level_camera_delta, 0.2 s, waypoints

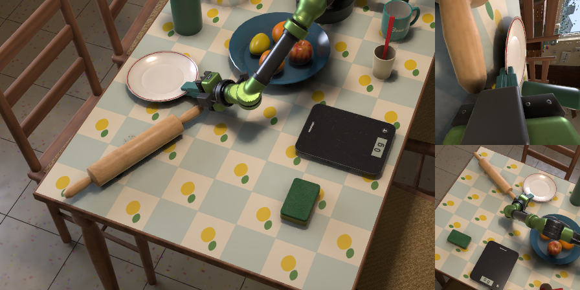R -147 1405 1272, -73 43 52, -35 -90 25, 4. Camera 2180, -4 79 61, 100 5 0

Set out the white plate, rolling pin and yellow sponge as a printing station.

R500440500499500500496
